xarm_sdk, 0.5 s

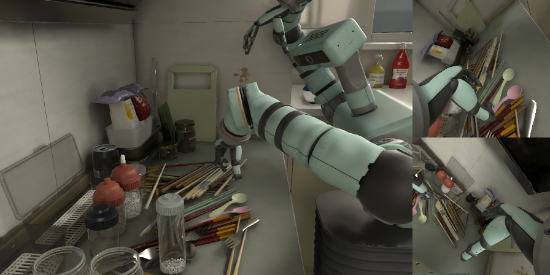R 405 -9 362, 0 0 -100, 100 0 0, 81, tips 13 -10 103, 18 89 104, 3 90 105. L 485 221 104, 0 0 -100, -55 83 1, 27, tips 13 -8 93, 15 -58 92, 5 -37 63. Camera 422 949 417, 14 -95 -29, -99 -14 -2
right.set_servo_cartesian([404.6, -9.3, 361.6, -179.8, 0.1, 90.0])
right.set_gripper_position(850)
right.move_thumb(12.6, -10.3, 103.3)
right.move_index(17.8, 89.0, 104.3)
right.move_middle(3.4, 89.6, 105.3)
left.set_servo_cartesian([485.1, 221.2, 103.9, 179.7, -0.1, -146.3])
left.set_gripper_position(283)
left.move_thumb(13.2, -7.9, 93.3)
left.move_index(14.5, -58.0, 91.6)
left.move_middle(5.4, -36.8, 62.8)

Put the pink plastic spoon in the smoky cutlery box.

right.set_servo_cartesian([404.6, -9.3, 361.6, -179.8, 0.1, 90.1])
left.set_servo_cartesian([485.3, 220.9, 103.4, 179.7, -0.1, -146.3])
left.set_gripper_position(134)
left.move_thumb(14.2, -18.9, 90.3)
left.move_index(15.6, -50.2, 89.6)
left.move_middle(5.4, -36.8, 60.8)
